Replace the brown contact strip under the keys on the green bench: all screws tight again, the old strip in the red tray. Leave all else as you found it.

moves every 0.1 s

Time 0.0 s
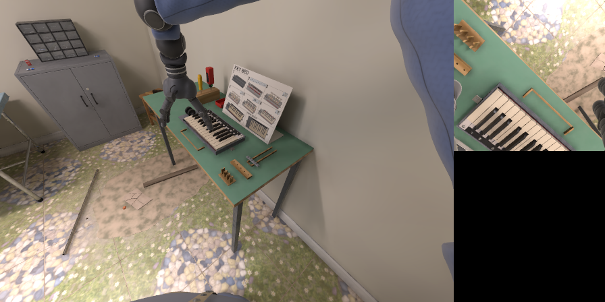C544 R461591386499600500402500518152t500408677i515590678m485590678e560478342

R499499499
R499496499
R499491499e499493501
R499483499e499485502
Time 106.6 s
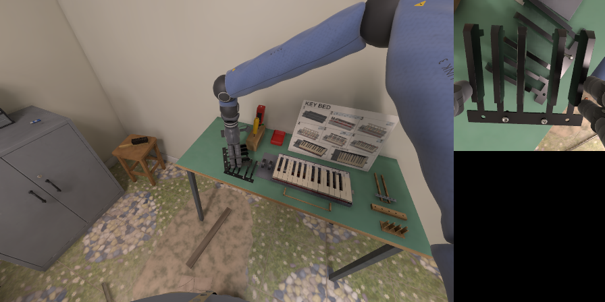C543 R505649404510599503515502401126t500422676i515571678m485571678e576506356

R454508496501466497500
R455508497501466498500
R454509498501466498500
R455511498502467497500e469508503
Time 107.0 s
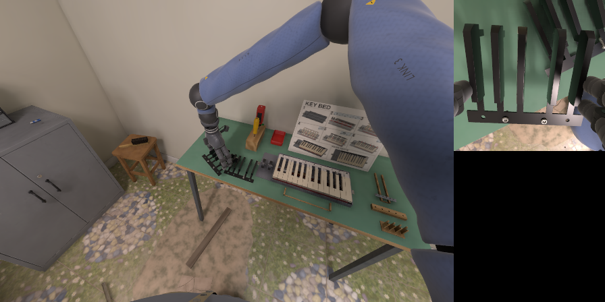C543 R485652402511599510563501423126t500422676i515571678m485571678e556505357

R455514498502467497500e474514504
R462519498501472498500t500524503i500482502e483522506
R472523499500479499500e490524507
R485524499500488500500e496521506
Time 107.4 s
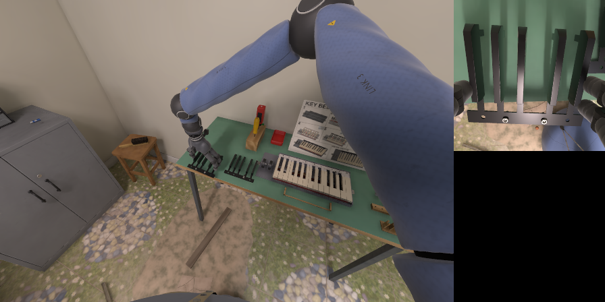C543 R469660401509598515590498456126t500422676i515571678m485571678e545514360

R495522500e506523507
R498518500e512523507
R499513501e511518505
R500507500e508508502
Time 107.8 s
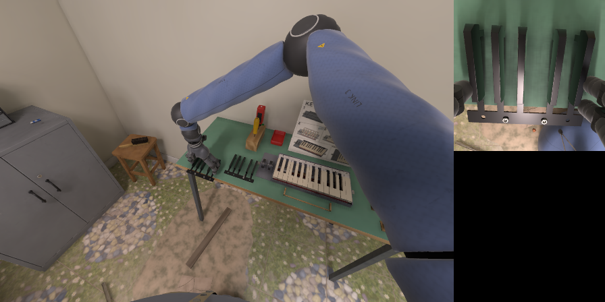C543 R467668401508598515591499459126t500423676i515572678m485571678e546524362

Re507502501
hold
hold
Rt500518502i500486501m500487501
Rt500506501i500495501m500496501
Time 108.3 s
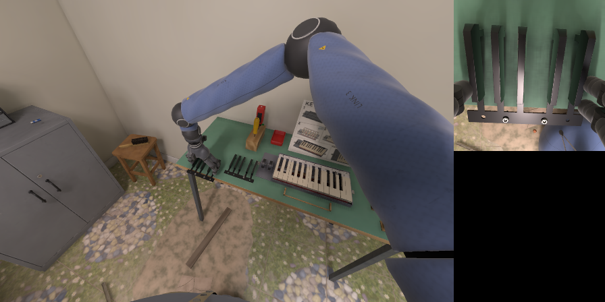C543 R467668401508598516591499459128t500422676i515572678m485572678e547525363

Rt500499500i500501500m500501500
Rt500498500i500502500m500502500
Rt500497500i500503500m500503500
hold
R499501501i500502500m500502500
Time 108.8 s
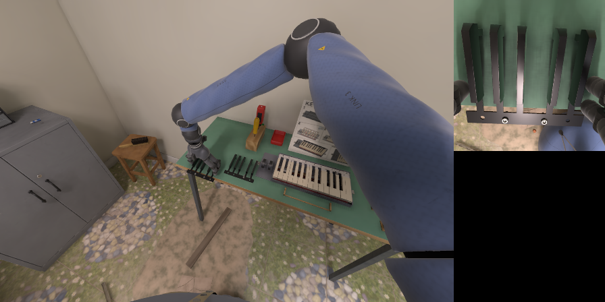C543 R467668401508598516591499459134t500418676i515575678m485575678e547525362

Rt500501500m500502500
Rt500503501i500501500
hold
R499499500
R499494499t500501500
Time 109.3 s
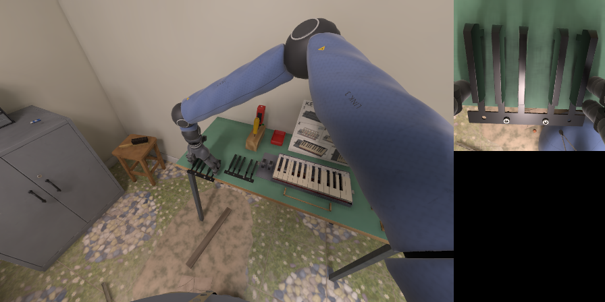C543 R467668401508598516591499459133t500421677i515576678m485577678e546525362

R499489499
R498487498
R498489498
R498494499
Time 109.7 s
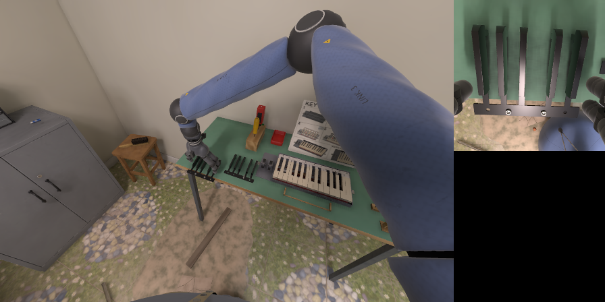C543 R467663400508598516591499459133t500421677i515576678m485577678e547521362

hold
hold
hold
R499500501
hold
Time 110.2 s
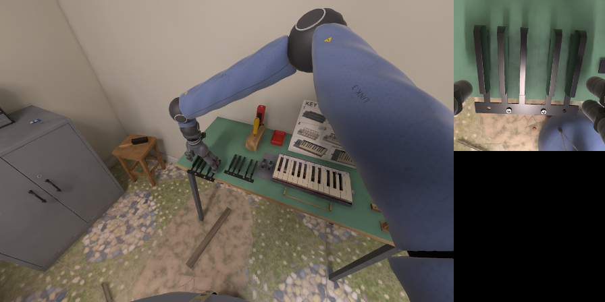C543 R467662400508598516591499459133t500421677i515576678m485577678e547521362

R499501501
hold
R499501501
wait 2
Ri500501500
Rt500498500i500503500m500502500
Rt500494501i500507501m500507501
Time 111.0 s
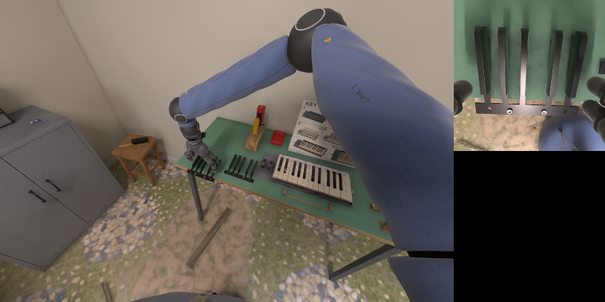C543 R467662400508598516591499459134t500421677i515577678m485577678e547521362

Rt500491501i500511500m500510500
Rt500491500i500510500m500510500
Rt500493500m500507500
Rt500496499i500503500
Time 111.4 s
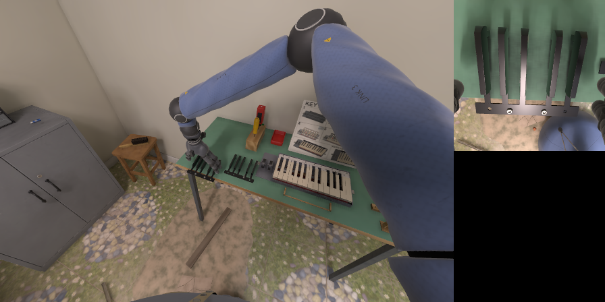C543 R467662400508598516591499459152t500410677i515590678m485590678e547521362

hold
hold
R505491500500503500500t500504500i500495500m500495500
R511481500500506500500t500512500i500487500m500487500
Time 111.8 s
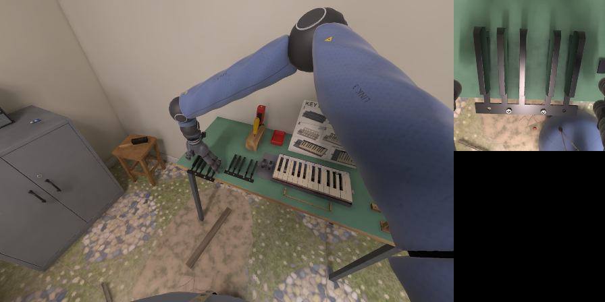C543 R468661400508598516590499457152t500409677i515589678m485589679e549520361

R520480500500510500500t500512500
R527484500500515501500t500510499i500490499m500490499
R531488501500517501500t500507499i500490499m500490499
R533491501499518501500t500506500i500489500m500489500
